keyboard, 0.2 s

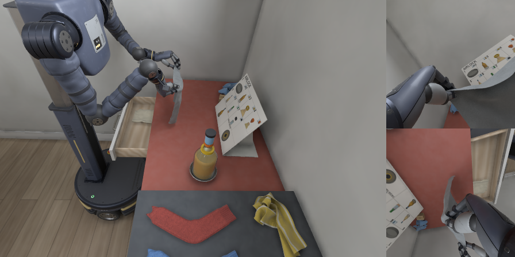R -36 536 848, 69 27 67, -36 93 -1, 0, tips 15 43 124, 22 51 126, 4 47 126, -13 47 121, -27 49 109. L -44 535 1061, 73 69 3, -69 73 -3, 0, tips 15 -40 125, 21 -51 126, 4 -50 126, -13 -47 122, -28 -49 109. Base. Camera 1572, 6 69 72, 100 -8 0

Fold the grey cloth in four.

R> d4 f10 j1 L> d5 f10 w1 j2
